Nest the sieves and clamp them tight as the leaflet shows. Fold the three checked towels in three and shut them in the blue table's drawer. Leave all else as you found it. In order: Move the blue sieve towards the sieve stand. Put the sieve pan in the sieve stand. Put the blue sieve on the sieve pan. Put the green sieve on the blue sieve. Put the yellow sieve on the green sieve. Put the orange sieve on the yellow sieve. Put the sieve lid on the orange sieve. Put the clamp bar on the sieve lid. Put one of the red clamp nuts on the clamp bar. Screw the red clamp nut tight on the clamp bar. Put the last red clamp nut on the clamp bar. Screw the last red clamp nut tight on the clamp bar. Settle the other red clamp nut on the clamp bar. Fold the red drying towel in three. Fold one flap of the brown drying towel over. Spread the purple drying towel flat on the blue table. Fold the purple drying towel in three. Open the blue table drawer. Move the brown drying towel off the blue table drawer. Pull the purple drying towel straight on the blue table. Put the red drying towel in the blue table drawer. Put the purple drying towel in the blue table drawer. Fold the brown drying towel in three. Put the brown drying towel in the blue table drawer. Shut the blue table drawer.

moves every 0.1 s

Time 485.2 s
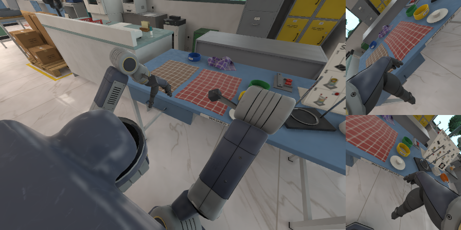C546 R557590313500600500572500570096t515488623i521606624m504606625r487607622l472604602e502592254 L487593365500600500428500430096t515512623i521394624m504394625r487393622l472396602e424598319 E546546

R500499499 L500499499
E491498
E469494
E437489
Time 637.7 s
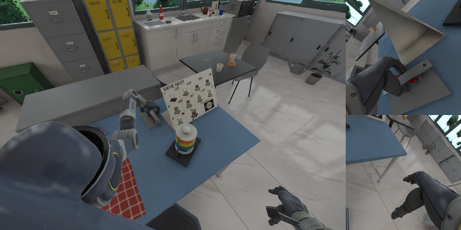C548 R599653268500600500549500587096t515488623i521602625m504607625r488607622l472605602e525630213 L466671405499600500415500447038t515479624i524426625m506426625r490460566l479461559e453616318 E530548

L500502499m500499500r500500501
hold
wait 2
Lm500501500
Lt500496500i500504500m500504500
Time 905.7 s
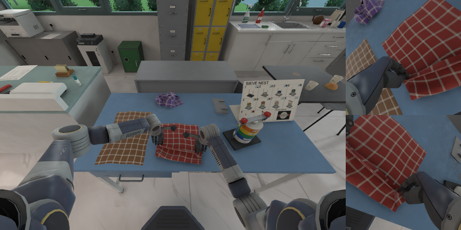C548 R538678335497591458506542590000t512551620i524553625m503558626r488550622l473551609e567633261 L481678348498591458494458410000t515445619i524449624m504443624r488449621l472447609e418593304 E500548

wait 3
R502500499 L497501499
L497501498
R501501500 L497501496
R501501501 L497501494
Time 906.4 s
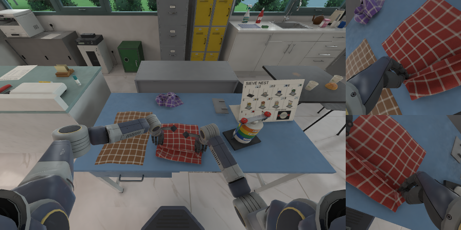C548 R538678336497591458506542590000t512551620i524553625m503558626r488550622l473551609e567633261 L481678347498591458494458409000t515445619i524450624m504443624r488449621l472447609e418593304 E500548

R500501502e505497506 L497501493
R500501503 L497501492
R500500502 L498502491
R500500501 L498502492
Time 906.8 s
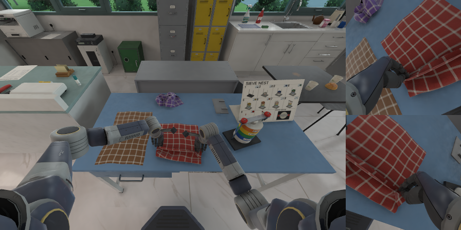C548 R538678337497591458506542590000t512551620i524553625m503558626r488550622l473551609e568632263 L481678345497591458494458409000t515445618i524450624m504443624r488449621l472447609e417594303 E500548

R500500501 L498501494
hold
L499501498
hold
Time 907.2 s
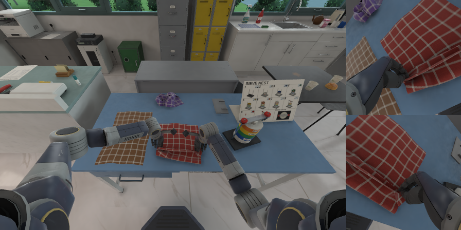C548 R538678338497591458506542590000t512551620i524553625m503558626r488550622l473551609e569632264 L481679343497591458494458409000t515445618i524450624m504443624r488449621l472447609e417594303 E500548

R500500499 L499500498
hold
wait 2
R500500499
Rt506516492i496486494m502489495r500502500l500502500 Lt503489493i496510495m500507497r500499500l500499500
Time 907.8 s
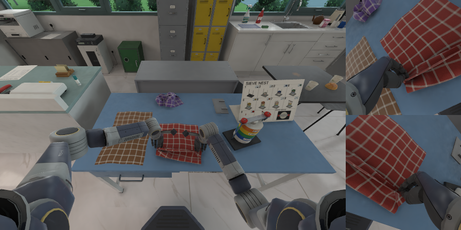C548 R538679338497591458506542590000t512551620i524553625m503558626r488550622l473551609e569632264 L481679343497591458494458409000t515445618i524450624m504443624r488449621l472447609e416594302 E500548

Rt504499500i497496498m501495497r500505500l500506500 Lt501505502i497502499m500503500r500496500l500496500
Rt503487504i498503500m501499498r500507500l500507500 Lt501517506i499495501m500500501r500494500l500494500
Rt503484505i499504501m501499499r500506500l500506500 Lt501520506i500494501m500498501
Rt504484505i498503500m501498499 Lt501522506i499494501
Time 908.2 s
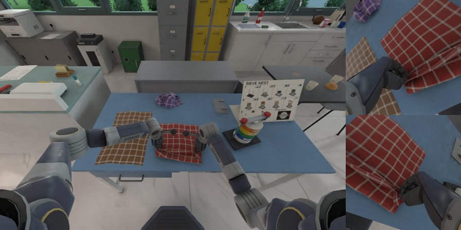C548 R538679338497591458506542590004t514538624i521557626m504557625r488557622l473559609e569632264 L481679343497591458495458409000t514458623i522445625m504443625r488443621l472441609e416594302 E500548

Rt502490502i499504500m500502500r500504500l500504500 Lt503520504i499492501m501496500r500497500l501497500
Rt500497500i500503500m500503500 Lt501506501i499495501m500497500r500497500l501497500
Lt500499500i499498500m500498500
Rr500501500
Rt500498500i500503500m500503500r500503500l500503500 Lt499501500i500498500m500497500r500497500l500496500
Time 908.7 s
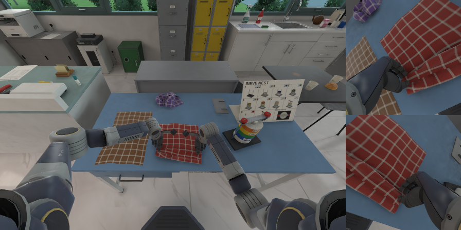C548 R538679338497591458506542590012t515533624i521560626m504560625r488560622l473562609e569632264 L481679343497591458494458409013t515467625i521439625m504440625r488440621l473438609e416594302 E500548

Rr500503500 Lr500497500l500497500
hold
Rt500499500
Rt500497500i500503500m500503500r500503500l500503500 Lt500503500i500497500m500497500r500497500l500497500
Lr500497500
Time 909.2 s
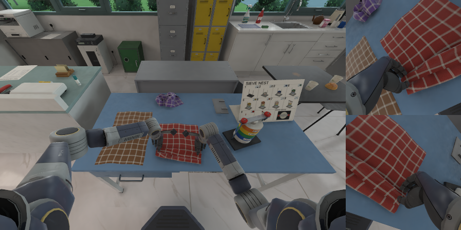C548 R538679338497591458506542590017t515531625i521563626m504563625r488563622l473565609e569632264 L481679343497591458494458409017t515469625i521437626m504437625r487437621l473435609e416594302 E500548

hold
Rt500499500r500501500l500501500
Rt500496500i500503500m500503500r500503500l500503500 Lt500503500i500497500m500497500r500497500l500497500
Rr500503500l500503500
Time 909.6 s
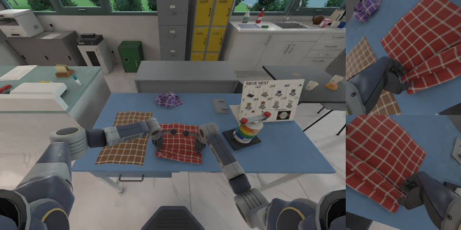C548 R538679338497591458506542590024t515528625i521566626m504566625r488567622l473569609e569632264 L481679343497591458494458409024t515473625i521434625m504434625r487433622l473431609e416594302 E500548

Li500497500
Rr500501500l500501500 Lr500499500l500499500
hold
hold
Rt500497500i500503500m500503500r500503500l500503500 Lt501503500i500497500m500497500r500497500l500497500
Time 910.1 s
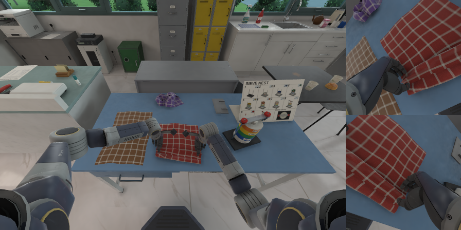C548 R538679338497591458506542590029t515525625i521569626m504568625r488569622l472571609e569632264 L481679343497591458494458409028t514475625i521431626m504431625r487431622l473429609e416594302 E500548

hold
hold
hold
Rt500498500i500502500m500503500r500502500l500503500 Lt500503500i500498500m500498500r500498500l500497500
hold
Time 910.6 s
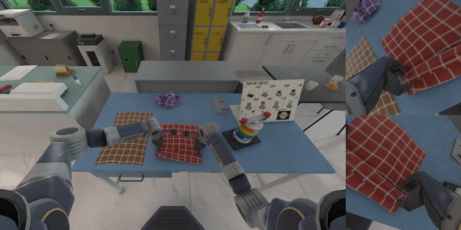C548 R538679338497591458506542590035t515522625i521572626m504572625r488572622l472574609e569632264 L481679343497591458494458409035t515478625i521428626m504428625r487428622l472426609e416594302 E500548

Rr500502500 Lm500498500r500498500
hold
Rt500499500i500501500r500501500l500501500 Li500499500m500499500r500499500l500499500
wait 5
R500498498502500500500 L500498499501500500500
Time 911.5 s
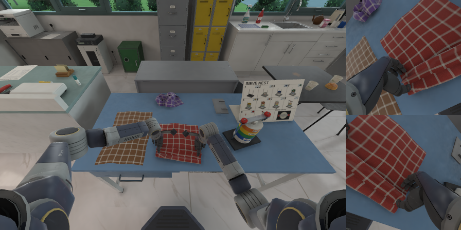C548 R538679338497591458506542590039t514520625i521574626m504574625r487575622l472577609e569632264 L481679343497591458494458409039t515480625i521426626m504426625r487425622l472423609e416594302 E500548

R499497498504500500500 L501497499504500499500
R498496497507500500500 L501496499508500499500
R498495495511500499500 L501494498510500499500
R497494494514500499500 L502493497513500499500e492499496
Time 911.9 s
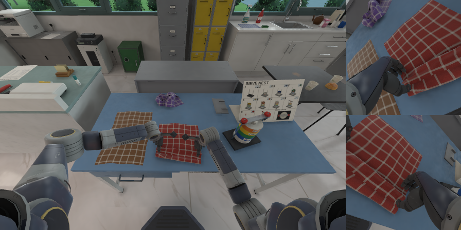C548 R538677337498595468506532594039t514520625i521574626m504574625r487575622l472577609e566634257 L481677343498595467494467406039t515480625i521426626m504426625r487425622l472423609e414594301 E500548

R497494494515501499500 L502493497515500499500e492500495
R498495495516501499500 L502494498516500499500
R498496495516500499500 L502496498516500499500
R498497495516500499500 L502498498516500499500
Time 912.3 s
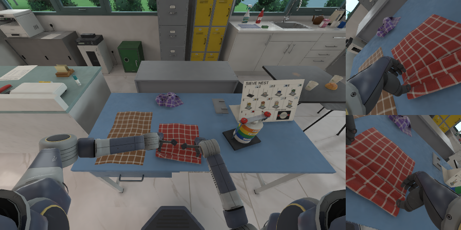C548 R537675336499600491507509599039t514520625i521574626m504574625r487575622l472577609e556636240 L482675344499600490494490401039t515480625i521426626m504426625r487425622l472423609e410596297 E500548

R498499495516500499500 L502499498516500499500
R499500496516500499500 L502500498516500499500e498514488
R499501496516500498500 L501500499516500499500
R499501496515500498500 L502501499515500499500
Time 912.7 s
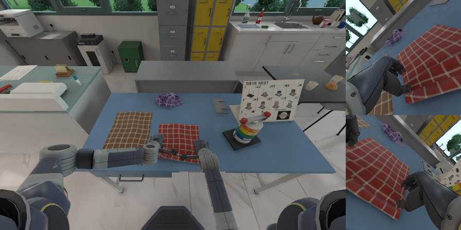C548 R536675336501598517507483598039t514520625i521574626m504574625r487575622l472577609e544633225 L483675345501599517494517402039t515480625i521426626m504426625r487425622l472423609e409602292 E500548

R499502496514500499500 L502502499514500499500
R500503497512500500500 L501503499512500499500
R500504497509500500500 L501503499509500500500e503508494
R500505498505500500500 L501504499505500500500
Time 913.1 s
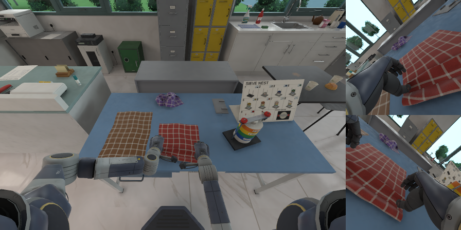C548 R536677335502595532506468594039t514520625i521574626m504574625r487575622l472577609e538629217 L484676345502595532494532406039t515480625i521426626m504426625r487425622l472423609e409608287 E500548

R500506499503500500500 L501505500503500500500
R501505501 L501506501
R501504502 L501505502
R501503505 L500503504
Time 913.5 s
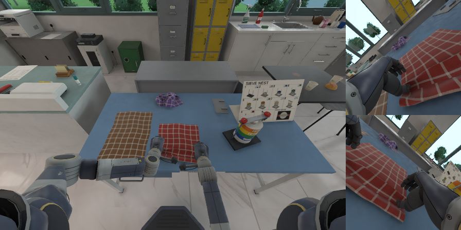C548 R536679336502594534506466594039t514520625i521574626m504574625r487575622l472577609e537629217 L484679346502594534494534406039t515480625i521426626m504426625r487425622l472423609e410609286 E500548

R501502507 L500501506
R501500508 L501500508
R501499509 L501499509
R501499510 L501499508t500501499
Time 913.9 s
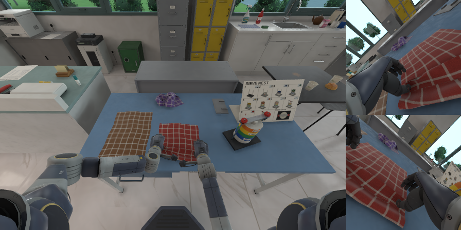C548 R536679340502594534506466594039t514520625i521574626m504574625r487575622l472577609e539631220 L484679349502594534494534406039t515480625i521426626m504426625r487425622l472423609e411609287 E500548

R501500509 L501499508e503497506
R500500508 L501499508e503497506
R501499507 L501499507e503498504
R501499504t501499500 L500500504
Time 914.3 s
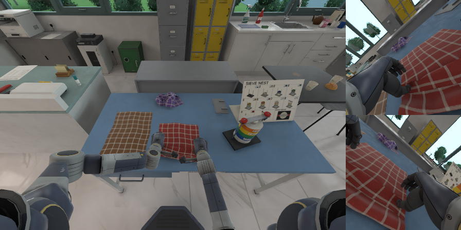C548 R536679344502594534506466594039t514520625i521574626m504574625r487575622l472577609e541632224 L484679353502594534494534406040t515481624i521426626m504426625r487425622l472423609e413608289 E500548

R501500502 L500500502
L500499500
hold
R500499499
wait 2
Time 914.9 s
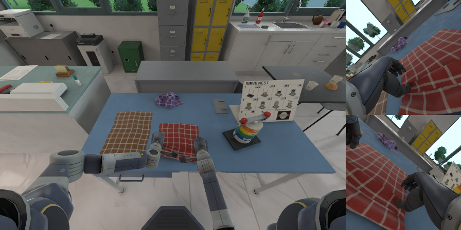C548 R536679344502594534506466594040t515519624i521574626m504574625r487575622l472577609e542633225 L484679354502594534494534406040t515481624i521426626m504426625r487425622l472423609e413608289 E500548

L500499498
R500499498 L500499496
R500499496 L500500493
R500500494 L500500490
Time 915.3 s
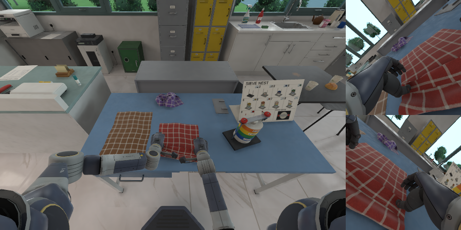C548 R536679344502594534506466594040t515519625i521574626m504574625r487575622l472577609e541632224 L484679352502594534494534406040t515481624i521426626m504426625r487425622l472423609e412608289 E500548

R500500493 L500499488
R501499493 L500499487
R501499493 L499499487
R501498494 L499498488
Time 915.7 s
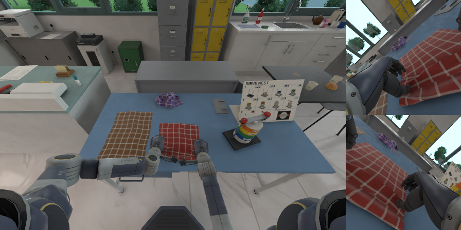C548 R536679341502594534506466594040t515519624i521574626m504574625r487575622l472577609e540631222 L484679347502594534494534406040t515481624i521426626m504426625r487425622l472423609e411609286 E500548

R500496494 L499496490e497498500
R500494495 L500494492
R501492497 L499493495
R502491499499500500500m500501500 L499491498499500500500
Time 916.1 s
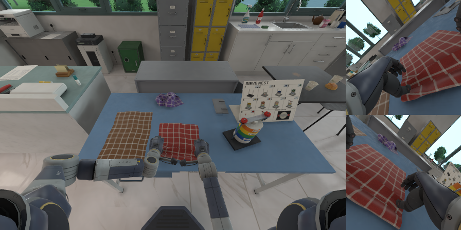C548 R536676340502594534506466594040t515519624i521574626m504574625r487575622l472577609e539631220 L483676344502594534494534406040t515481624i521426626m504426625r487425622l472423609e409608286 E500548

R502492503497500500500 L499492502497500500500
R502493507496500500500t500499500i500501500r500501500l500501500 L499494506496500500500i500499500m500499500r500499500l500499500
R502497511495500500500 L499497511495500501500
R502500515493500501500t500499500i500502500m500501500r500502500l500501500 L498499515493500501500t500501501i500499500m500498500r500498500l500499500
